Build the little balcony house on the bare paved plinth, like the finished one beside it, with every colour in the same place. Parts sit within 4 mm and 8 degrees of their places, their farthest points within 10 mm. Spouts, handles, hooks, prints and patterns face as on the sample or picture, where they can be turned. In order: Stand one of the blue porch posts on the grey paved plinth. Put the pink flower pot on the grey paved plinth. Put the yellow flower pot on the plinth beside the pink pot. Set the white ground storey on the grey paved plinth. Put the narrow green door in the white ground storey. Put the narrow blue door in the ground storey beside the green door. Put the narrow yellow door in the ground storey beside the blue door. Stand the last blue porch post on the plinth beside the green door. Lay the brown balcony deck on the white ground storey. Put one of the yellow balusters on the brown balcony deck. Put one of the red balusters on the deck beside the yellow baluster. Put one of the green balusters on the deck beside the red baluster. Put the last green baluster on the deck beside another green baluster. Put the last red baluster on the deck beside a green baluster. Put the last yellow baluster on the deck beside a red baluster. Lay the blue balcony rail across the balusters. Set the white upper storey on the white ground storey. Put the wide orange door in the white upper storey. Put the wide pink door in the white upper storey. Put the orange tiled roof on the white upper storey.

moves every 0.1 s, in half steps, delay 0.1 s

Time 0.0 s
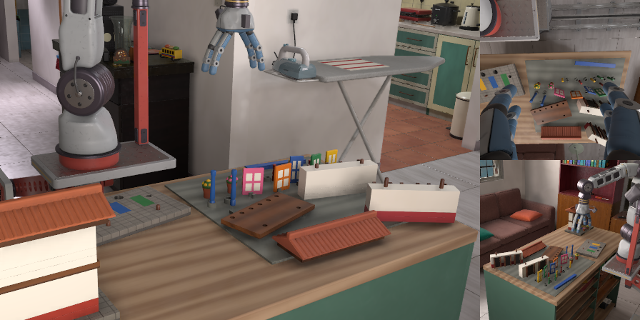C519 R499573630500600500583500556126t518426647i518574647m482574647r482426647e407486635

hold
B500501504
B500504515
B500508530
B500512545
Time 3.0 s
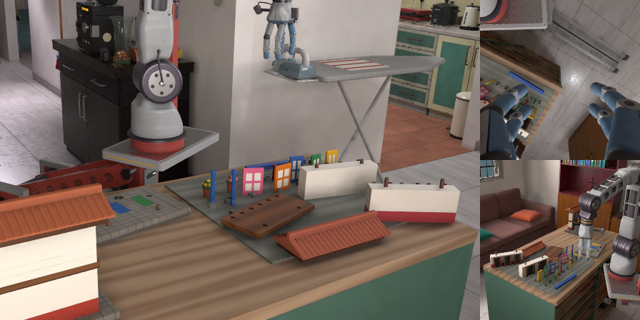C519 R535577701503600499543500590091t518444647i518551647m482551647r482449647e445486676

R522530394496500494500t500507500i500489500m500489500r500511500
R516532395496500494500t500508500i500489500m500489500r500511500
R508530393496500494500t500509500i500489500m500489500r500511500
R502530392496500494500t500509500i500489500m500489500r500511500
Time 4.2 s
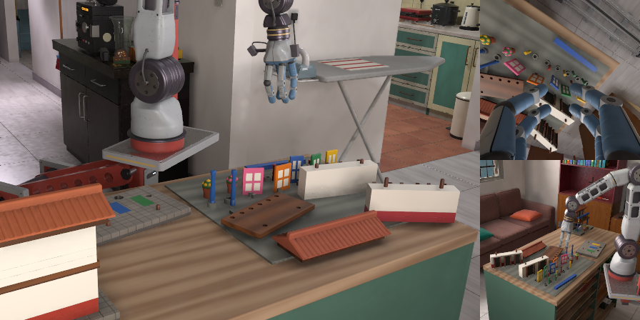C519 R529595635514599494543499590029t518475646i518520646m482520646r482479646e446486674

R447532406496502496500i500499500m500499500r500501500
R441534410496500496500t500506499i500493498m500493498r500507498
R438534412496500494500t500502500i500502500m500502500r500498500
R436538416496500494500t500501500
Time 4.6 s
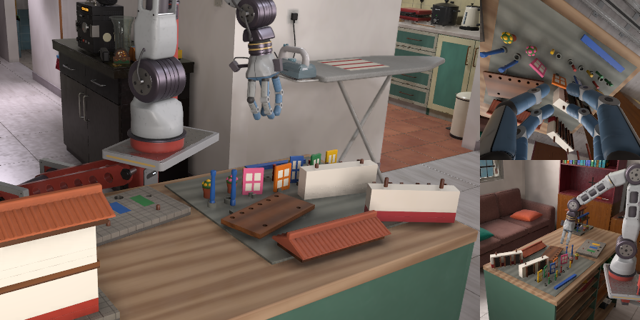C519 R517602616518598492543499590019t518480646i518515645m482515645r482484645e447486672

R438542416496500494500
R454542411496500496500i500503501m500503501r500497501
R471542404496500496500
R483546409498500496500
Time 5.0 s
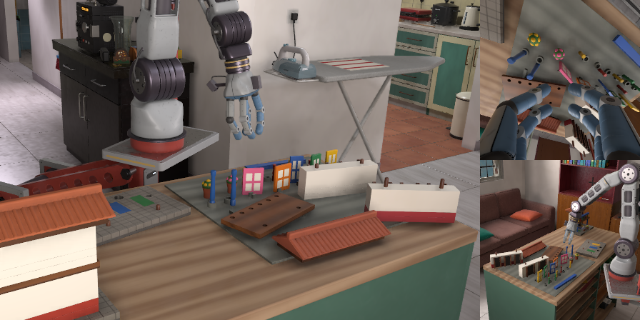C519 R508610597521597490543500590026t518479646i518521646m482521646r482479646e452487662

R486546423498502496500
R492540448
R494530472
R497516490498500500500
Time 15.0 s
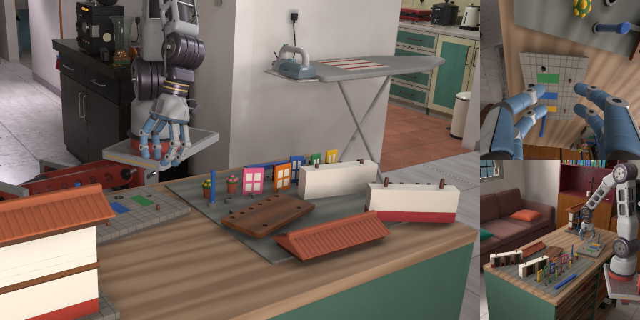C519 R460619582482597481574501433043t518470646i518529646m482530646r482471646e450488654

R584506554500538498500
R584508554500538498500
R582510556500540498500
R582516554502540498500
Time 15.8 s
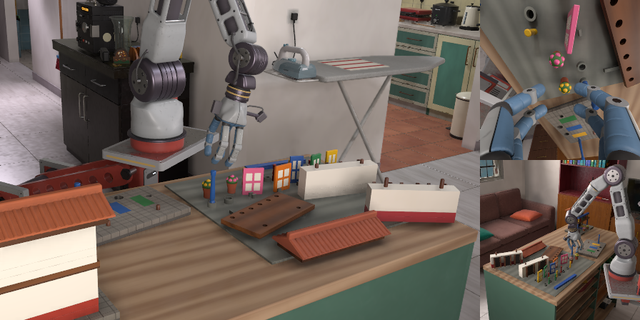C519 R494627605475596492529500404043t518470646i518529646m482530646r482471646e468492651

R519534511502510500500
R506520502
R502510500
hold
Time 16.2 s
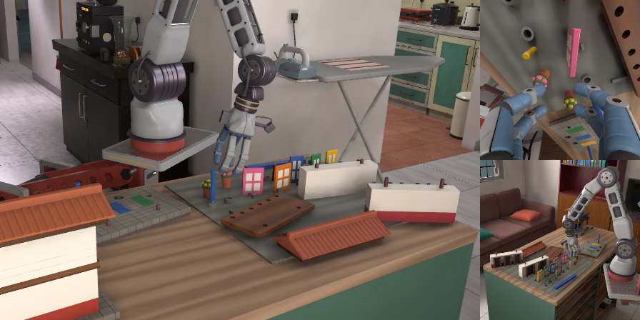C519 R496632606474596494524500403043t518470646i518529646m482530646r482471646e472494648

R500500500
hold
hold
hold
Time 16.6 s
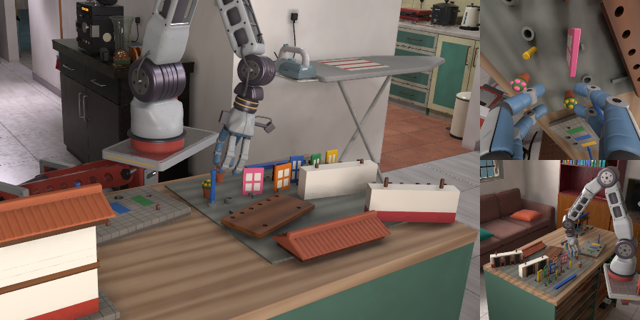C519 R496632606475597494525500403043t518470646i518529646m482530646r482471646e472494648

R498494502
R496488506498500502500
R491484521496500506500
R487484539497500512500
R476490562495500520500
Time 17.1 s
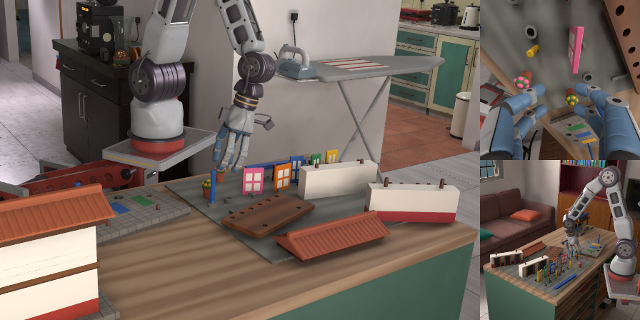C519 R495629609472596492525500403043t518470646i518529646m482530646r482471646e470492652

R471500574494500527500
R475508566494500523500
R481512547497500516500
R490512527499500510500
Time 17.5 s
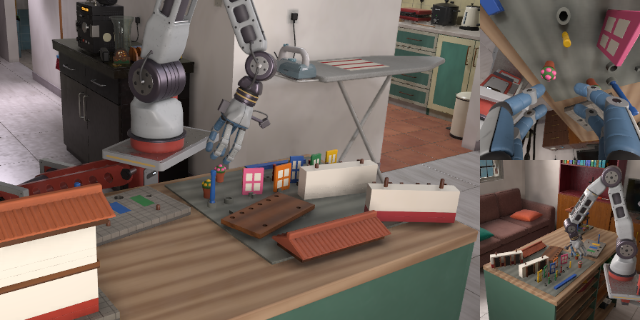C519 R489629622457590488525499403043t518470646i518529646m482530646r482471646e474492657

R497510512
hold
hold
R500502500
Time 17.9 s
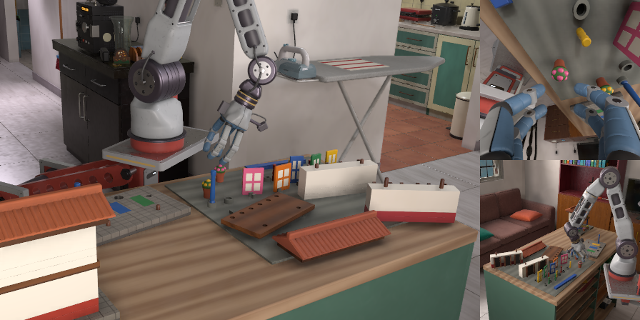C519 R488631625454588488525500403043t518470646i518529646m482530646r482471646e476493656

hold
R500502500
R500508500
R500516498500502500500
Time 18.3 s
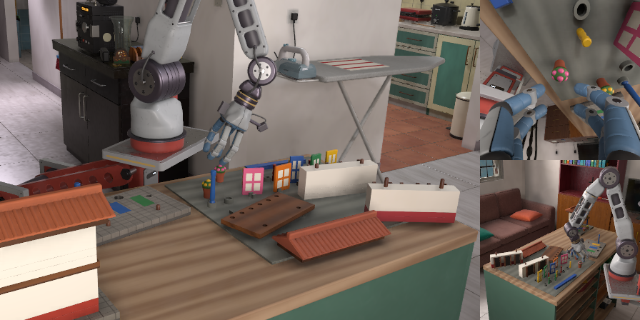C519 R488631625455588488525500403043t518470646i518529646m482530646r482471646e477493656

R500524498
R500530500
R500534500
R500532500
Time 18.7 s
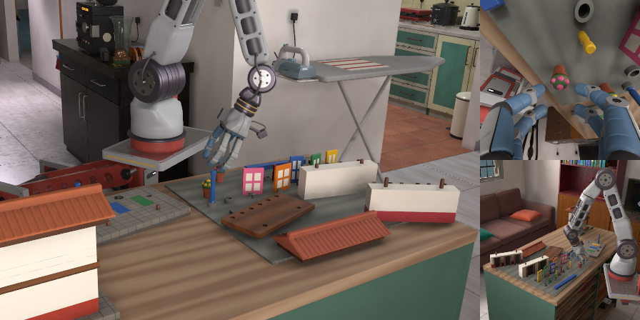C519 R488637625454588489524500403043t518470646i518529646m482530646r482471646e480495654

R500520500
hold
hold
Rt500501500i500499500m500499500r500501500
Rt500505500i500495500m500495500r500505500
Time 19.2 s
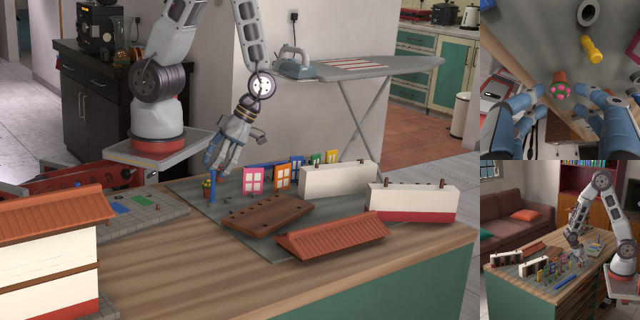C519 R488640625454588489524500403042t518471646i518529646m482530646r482471646e484497651

Rt500508500m500492500r500508500
Rt500504500i500495500m500496500r500504500
Rt500504500i500496500m500496500r500504500
Rt500503500i500496500m500496500r500504500
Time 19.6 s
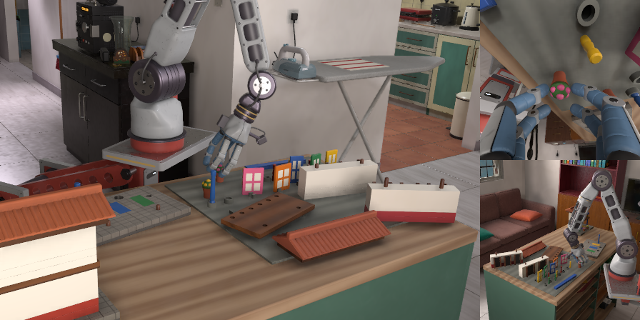C519 R488640625454588489524500403030t518477646i518524646m482524646r482477646e484497651

Rt500501500i500498500m500498500r500502500
Rt500505498i500493498m500493498r500507498
Rt500508497i500488496m500489496r500511496
Rt500509497i500487496m500489496r500511496
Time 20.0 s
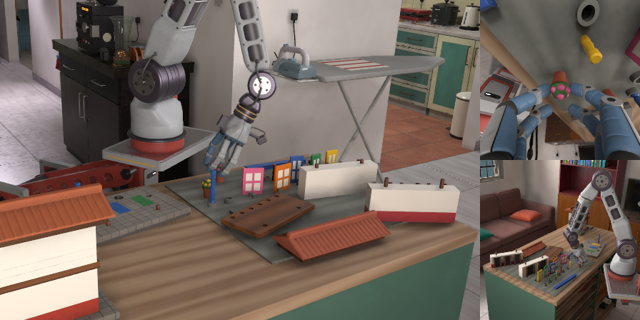C519 R488640625454588489524500403025t518480646i518521646m482516645r482484645e484497651

Rt500509498m500492498r500508498
Ri500488496
hold
Rt500507498i500490497m500502501r500498501
Rt500505499i500493499m500505502r500495502
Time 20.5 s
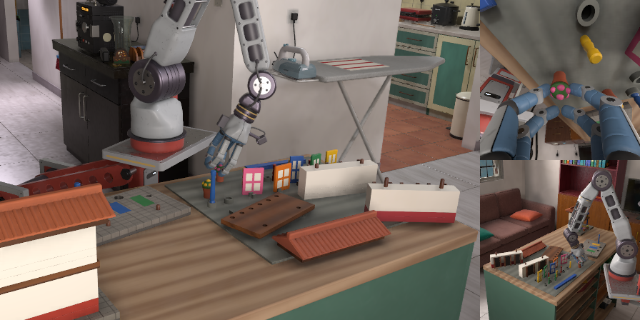C519 R488640625454588489524500403024t518480646i518520646m482509643r482491643e484497651

R500498500t500503499i500496499m500507502r500493502
R500486500t500502499i500497499m500507502r500493502
R500474500t500501500m500506502r500494502
R496468496i500497499
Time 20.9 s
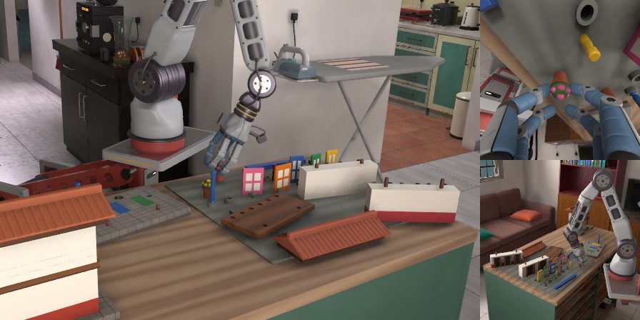C519 R488637625454588489524500403026t518480646i518521646m482517645r482484645e482496653

R489470491502502500500t500505499i500493499m500498500r500502500
R470470476502508500500t500506498m500496499r500504499
R449472462500514500500t500506498i500492498
R426478451498518502500t500505499i500494499m500499500r500501500
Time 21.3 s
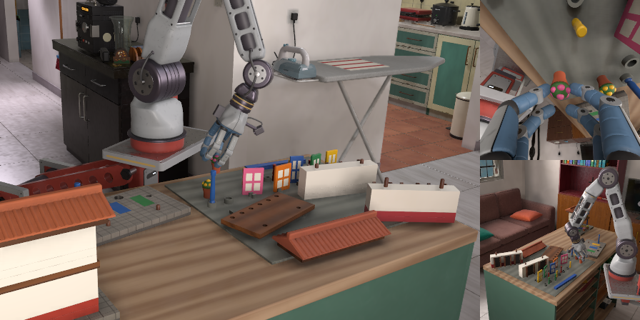C519 R482631620454589492519501402025t518480646i518521647m482515645r482486645e473493653

R412484446500522502500t500503499i500495498m500501500r500499500
R407490440500522500500i500496499m500503501r500497501
R407494438498522500500t500502499
R407498436498522502500i500497500m500503501r500497501
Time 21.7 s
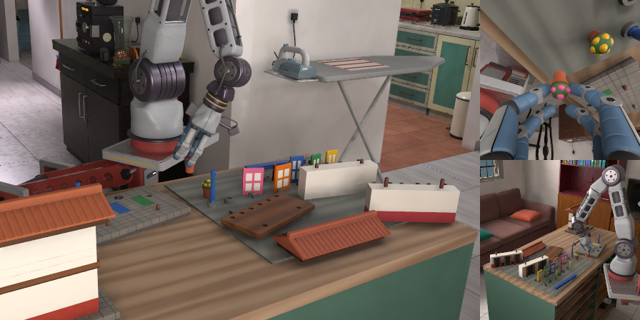C519 R466629610454589498505501400025t518480647i518521647m482516645r482484645e466492650

R407500436500524502500t500502500
R407502436500524502500i500497499
R407502436498522502500
R411506438498520502500
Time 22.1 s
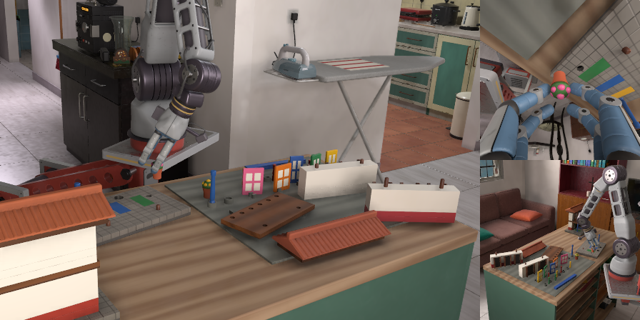C519 R444629596454588507486501401026t518480647i518522647m482518646r482482646e456493639

R420512444498520500500m500501500r500499500
R434518453500516500500t500502499
R449520466500512502500i500498499
R468522478498508502500
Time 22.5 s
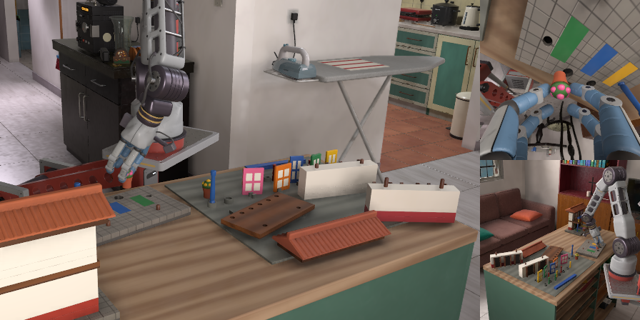C519 R431632587455589513475501403026t518480647i518522647m482519646r482481646e452496632

R483518489i500497499
R496512494t500503499i500494499m500498499r500502499
Rt500504499i500493499m500496499r500504499
hold
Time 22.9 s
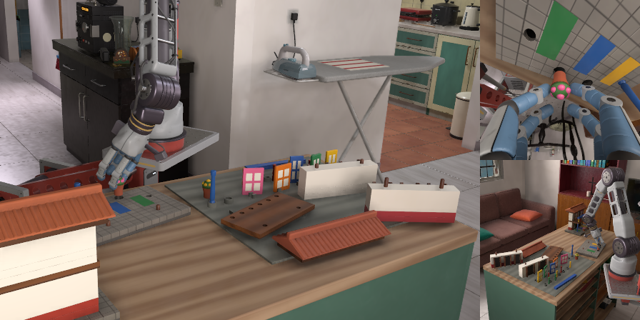C519 R428635584455588513473500404026t518480647i518522647m482518646r482482646e450498626

hold
R500504502t500503499i500496499m500501500r500499500
R498508502
R498510502t500502499i500497499m500503501r500497501
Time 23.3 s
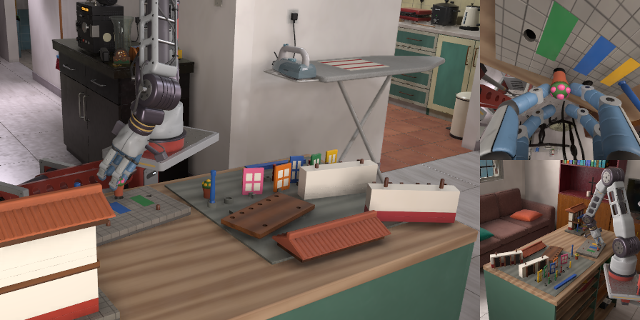C519 R428636585455588513473500404025t518480647i518521647m482516645r482484645e450499625

R500512500
R502512500i500497499
R500512500i500496499m500499500r500501500
R500512500t500503499i500495498
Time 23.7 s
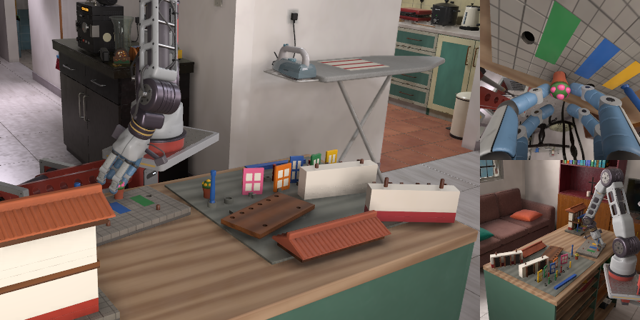C519 R428638585455588513473500404026t518480646i518521647m482518646r482482646e450500624

R500512500t500504499m500498499r500502499
R500508500
Ri500496499
Ri500495499
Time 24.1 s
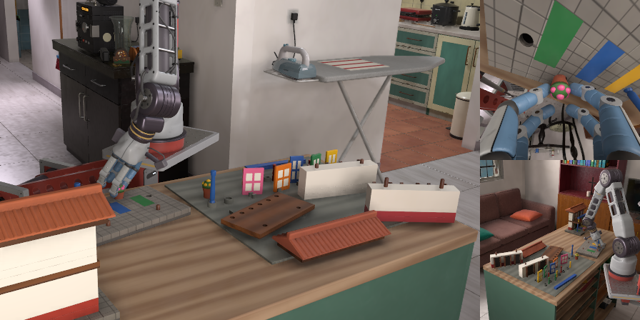C519 R428640585455588513473500404025t518480646i518521646m482516645r482484645e451501622

Rm500499500
Rt500503499i500496499
Rt500501500i500498500m500499500
R500498500t500499500i500501500m500501500
Rm500502500r500499500
Rt500499500i500501500r500498500
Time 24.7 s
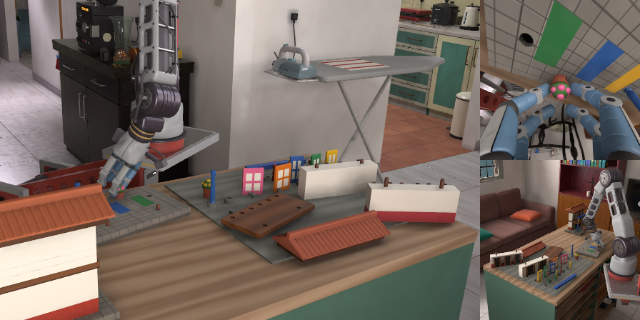C519 R428639585455588513473500404028t518479647i518522647m482516645r482484645e451501622

Rt500499500i500501500m500502500
R500498500t500497500i500503500m500504500r500496500
R500488500t500494500i500506500m500509501r500491501
R502478500t500493500i500507500m500510501r500490501
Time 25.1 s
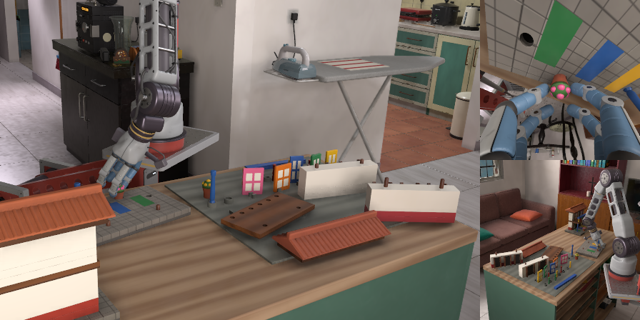C519 R428639585455588513473500404032t518477647i518524647m482519645r482481645e451501622

R504470502500502500500i500504500m500508501r500491501
R510466503500504498500m500505501
R527460508500510496500
R547458515500518494500
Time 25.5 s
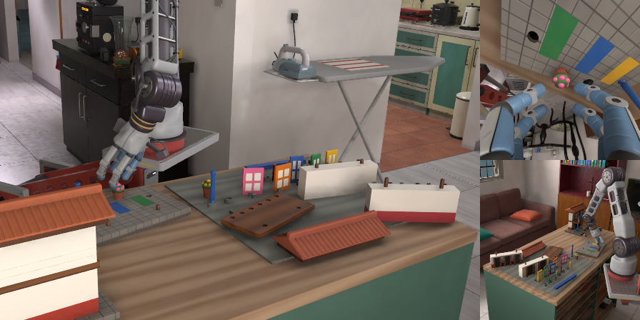C519 R431632586457589514470500405043t518471647i518529647m482529647r482471646e450497629

R572464521497526492500m500501500
R590474526495532490500
R598486523495536488500
R600492521495538488500
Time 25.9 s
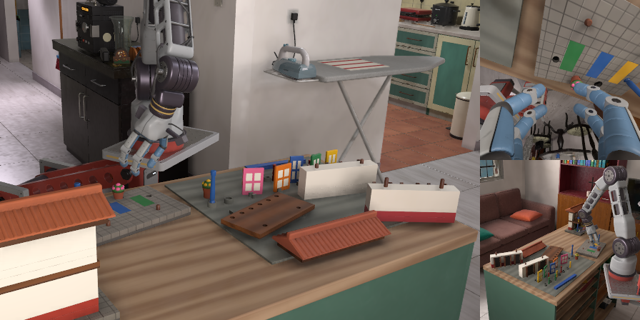C519 R448626590466592519450500413043t518470647i518529647m482529647r482471646e454494636

R600498521495538488500
R602502523493538490500
R598508527493536490500
R594512531491534491500
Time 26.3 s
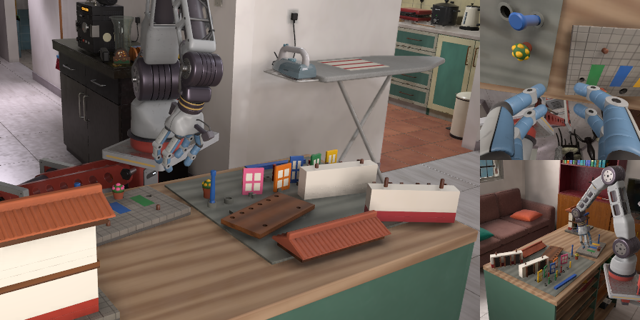C519 R467626594476594522431499427043t518470647i518529647m482530647r482471646e458494638

R576518531493530492500
R558524526494524494500
R535524516496516496500
R519520509498508496500
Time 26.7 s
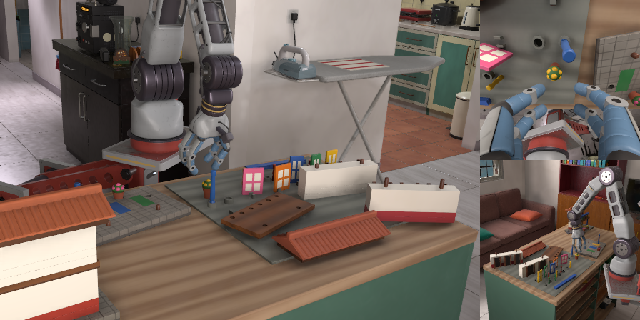C519 R482630601484596521418499443043t518470647i518529647m482530647r482471646e464495639

hold
R500506500
hold
hold
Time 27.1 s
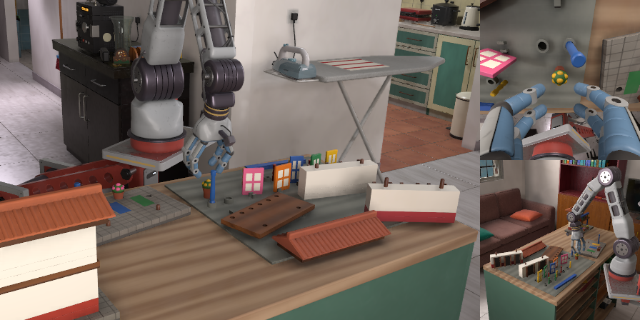C519 R483632601485597521418500443043t518470647i518529647m482530647r482471646e464495638

R498506500
R498516500500502500500
R500526500
R500532500
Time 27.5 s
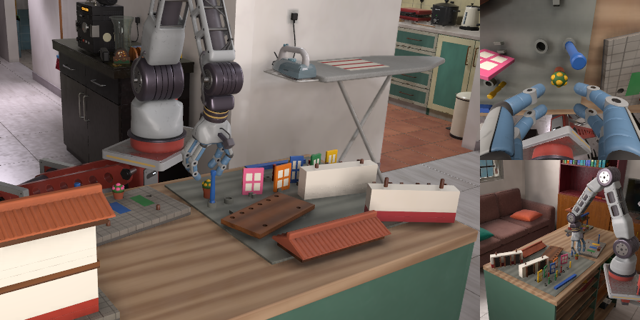C519 R482635601486597521417500444043t518470647i518529647m482530647r482471646e465496636

R500534500
R500532500
R500520500
hold
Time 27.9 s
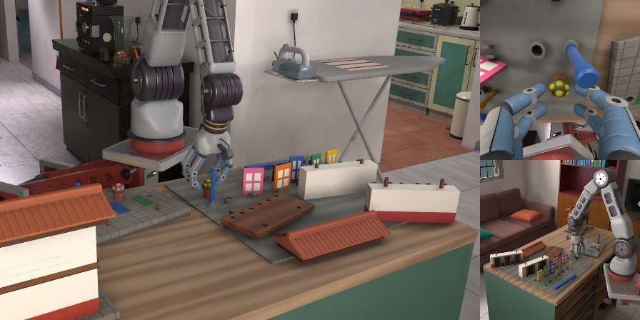C519 R483641601486597521417500444043t518470647i518529647m482530647r482471646e467499632

hold
hold
Rt500504500i500496500m500496500r500503500
Rt500505500i500494500m500495500r500505500
Rt500505500m500495500
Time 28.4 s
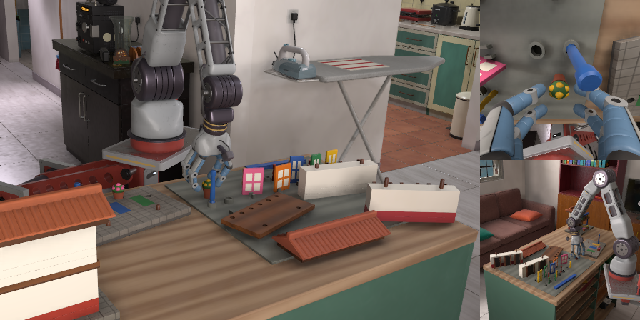C519 R482641601486597521417500444037t518474647i518526647m482527647r482473646e468499631

Rt500505500i500494500m500495500r500504500
Rt500505500i500495500m500495500r500504500
Rm500495500r500504500
Rt500502499i500496499m500496499
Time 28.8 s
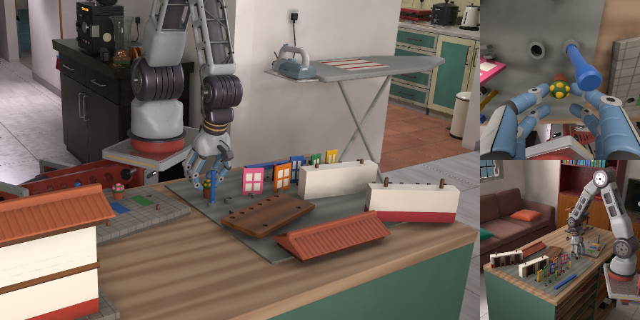C519 R482641601486597521417500444027t518478647i518522647m482521647r482478646e468499631

Rt500505498i500491497m500493497r500507498
Rt500508497i500487495m500490496r500510496
Ri500488496r500508497
Rt500509497i500488496m500494498r500506498
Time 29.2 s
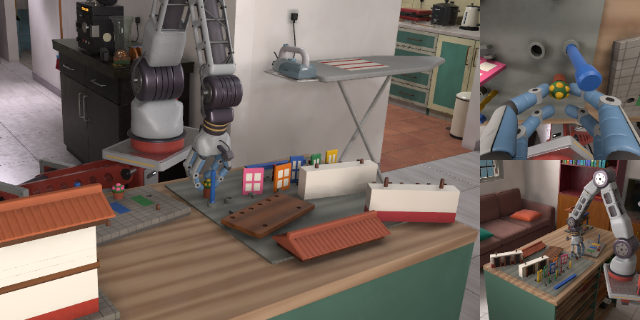C519 R482641601486597521417500444024t518479646i518520646m482513644r482486644e468499631

Rm500497500
Rt500508498i500489497m500499500r500501500
Rt500507498i500490497m500501501r500499501
Rt500506498i500491497m500503501r500497501
R500492500t500505499i500493498m500505502r500495502
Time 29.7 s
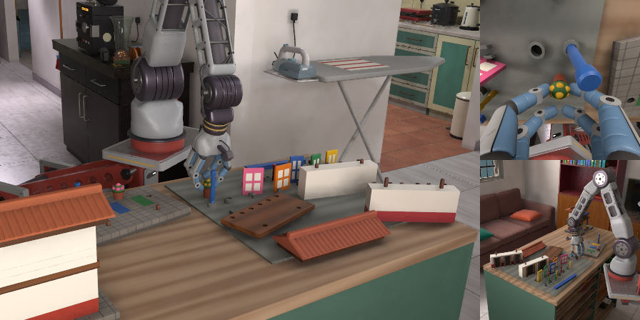C519 R482641601486597521417500444024t518480646i518520646m482511643r482488644e468499631

R500480500t500504499i500494499m500505502r500495502
R498466498i500495499m500504501
R494458496t500504499r500497501
R479452489t500503499m500502500
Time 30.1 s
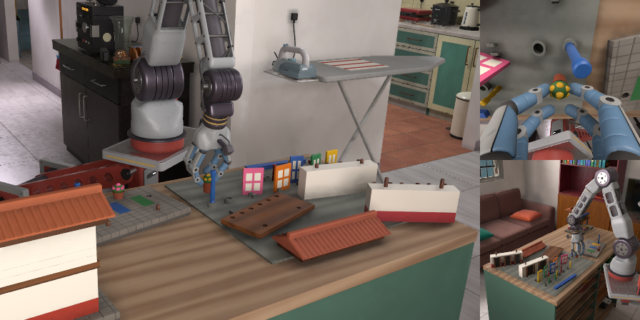C519 R482635601486597521417500444025t518479647i518521647m482515645r482483645e465496636

R456454479
R430458471500502500500t500504499
R411466468500504502500t500505499i500493498m500498500r500502499
R401476467500504502500i500492498
